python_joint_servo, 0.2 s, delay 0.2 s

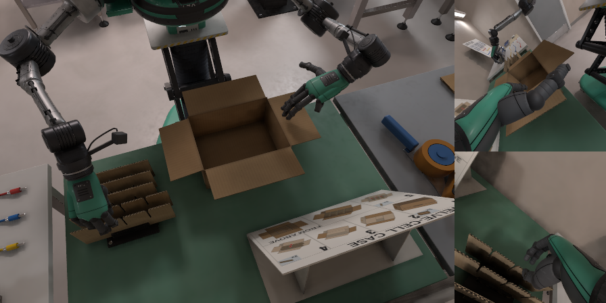R joints 75 55 -63 80 60 -59 24, 656 -337 132, 5 -1 -100, 100 2 5, 15, tips 15 32 124, 24 61 125, 6 62 125, -10 40 66, -22 39 60. L joints 45 43 -16 88 94 -99 -65, 493 248 136, 0 -13 -99, 0 99 -13, 66, tips 115 -41 51, 23 -120 117, 4 -123 122, -14 -121 116, -17 -40 55. Torso joints 238. Base. Camera 965 -134 812, -50 15 -85, 30 95 -1
right.servo_j([1.312, 0.963, -1.103, 1.404, 1.053, -1.026, 0.420])
right.gripper.move(0.015)
right.move_thumb(0.015, 0.032, 0.124)
right.move_index(0.024, 0.061, 0.125)
right.move_middle(0.006, 0.062, 0.125)
right.move_ring(-0.010, 0.040, 0.066)
right.move_little(-0.022, 0.039, 0.060)
left.servo_j([0.781, 0.757, -0.282, 1.536, 1.638, -1.736, -1.132])
left.gripper.move(0.066)
left.move_thumb(0.115, -0.041, 0.051)
left.move_index(0.023, -0.120, 0.117)
left.move_middle(0.004, -0.123, 0.122)
left.move_ring(-0.014, -0.121, 0.116)
left.move_little(-0.017, -0.040, 0.055)
torso.move(0.238)
base.move(0.000, 0.000, 0.000)

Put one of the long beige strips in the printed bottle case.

right.servo_j([1.274, 0.961, -1.107, 1.399, 1.034, -0.985, 0.441])
right.move_ring(-0.010, 0.041, 0.066)
right.move_little(-0.021, 0.039, 0.060)
left.servo_j([0.782, 0.757, -0.282, 1.535, 1.638, -1.736, -1.132])
left.move_index(0.022, -0.120, 0.117)
left.move_middle(0.004, -0.124, 0.122)
left.move_little(-0.017, -0.039, 0.055)
